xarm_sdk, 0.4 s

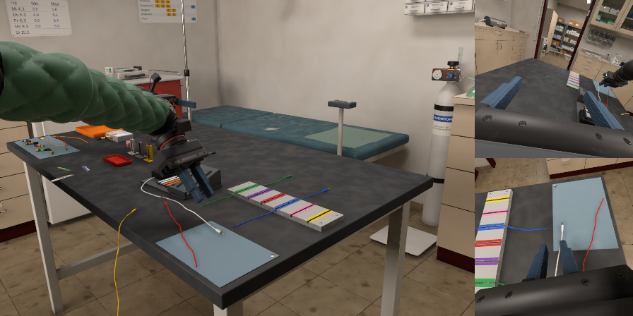R 759 134 65, 56 -34 -75, -52 -85 0, 22. L 575 622 172, 89 -44 -7, -44 -90 5, 110. Camera 959 -648 391, -15 94 -29, 99 15 -3
right.set_servo_cartesian([758.8, 134.4, 65.0, 180.0, -41.2, -31.4])
right.set_gripper_position(170)
left.set_servo_cartesian([574.7, 622.0, 172.1, 143.9, -85.0, 9.9])
left.set_gripper_position(850)

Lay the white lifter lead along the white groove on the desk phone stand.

right.set_servo_cartesian([765.3, 101.5, 62.4, 180.0, -39.1, -30.4])
left.set_servo_cartesian([574.6, 622.2, 172.0, 144.2, -85.0, 9.6])
